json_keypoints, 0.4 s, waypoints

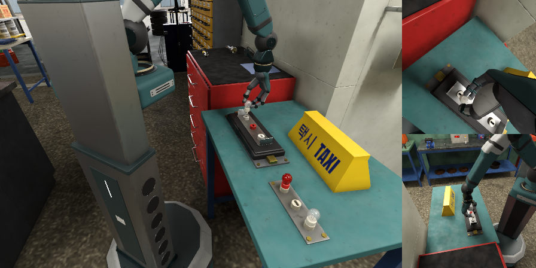R 357 -289 119, -40 45 -80, 53 -60 -60, 20, tips 15 29 124, 21 63 125, 4 65 125. Base. Camera -419 -533 499, 71 43 -56, 51 -86 -3
{"arm": {"points": [405.5, -342.6, 214.4, 346.8, -276.7, 130.7, 368.1, -300.6, 106.6], "thumb": [15.3, 29.2, 124.0], "index": [21.5, 63.4, 124.8], "middle": [4.2, 65.2, 125.1]}, "base": [0.0, 0.0, 0.000]}

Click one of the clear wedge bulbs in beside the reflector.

{"arm": {"points": [409.1, -340.3, 207.1, 354.0, -279.1, 118.9, 367.7, -294.4, 103.5], "thumb": [15.3, 38.2, 122.0], "index": [20.5, 58.4, 123.8], "middle": [4.2, 60.2, 124.1]}, "base": [0.3, 0.0, 0.000]}
